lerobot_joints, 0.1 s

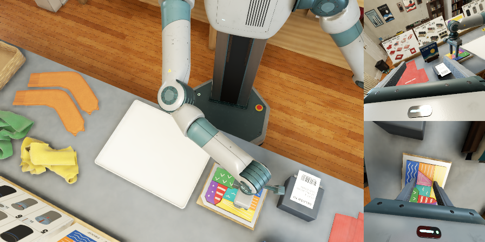R joints 68 -9 -72 56 -120 94 -21, 658 139 52, 0 0 -100, 99 -15 0, 60. L joints -1 37 59 135 86 -89 157, 453 484 341, 88 -35 -33, -42 -89 -19, 128. Torso joints 795. Base. Camera 905 39 1115, -40 -16 -90, -27 96 -4
{"right_j1.pos": 68.0, "right_j2.pos": -8.9, "right_j3.pos": -71.9, "right_j4.pos": 56.1, "right_j5.pos": -120.3, "right_j6.pos": 94.3, "right_j7.pos": -21.4, "right_grip.pos": 47, "left_j1.pos": -1.1, "left_j2.pos": 37.4, "left_j3.pos": 58.7, "left_j4.pos": 134.8, "left_j5.pos": 85.9, "left_j6.pos": -89.0, "left_j7.pos": 157.4, "left_grip.pos": 100, "t1.pos": 795.0, "forward.pos": 0.0, "left.pos": 0.0, "turn_left.pos": 0.0}

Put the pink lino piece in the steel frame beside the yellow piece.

{"right_j1.pos": 69.1, "right_j2.pos": -6.8, "right_j3.pos": -71.0, "right_j4.pos": 62.1, "right_j5.pos": -119.8, "right_j6.pos": 95.9, "right_j7.pos": -18.5, "right_grip.pos": 47, "left_j1.pos": -1.1, "left_j2.pos": 37.4, "left_j3.pos": 58.7, "left_j4.pos": 134.8, "left_j5.pos": 85.9, "left_j6.pos": -89.0, "left_j7.pos": 157.4, "left_grip.pos": 100, "t1.pos": 795.0, "forward.pos": 0.0, "left.pos": 0.0, "turn_left.pos": 0.0}
